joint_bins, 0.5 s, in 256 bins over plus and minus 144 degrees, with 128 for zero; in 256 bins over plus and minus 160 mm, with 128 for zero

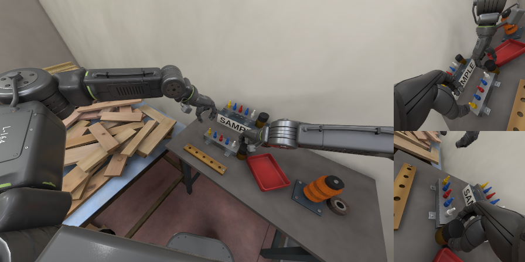R joints 107 48 -122 123 54 -48 68, 485 -127 71, -2 -1 -100, 92 40 -2, 36, tips 12 15 104, 20 63 105, 5 63 105, -9 35 47, -18 34 43. L joints 104 42 -101 108 91 -45 13, 520 45 172, 5 -7 -100, -56 82 -8, 27, tips 13 -19 104, 20 -59 105, 6 -59 105, -8 -34 56, -18 -33 50. Torso joints 706. Base. Camera 133 14 515, 67 12 -73, 17 -98 0

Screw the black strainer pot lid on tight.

134 108 123 120 146 105 176 66 128 128 128 128 128 128 128 128 128 128 128 128 128 128 128 128 128 128 128 128 128 128 87 128 128 128 128 128 128 128 128 128 128 128 128 128 128 128 128 128 128 128
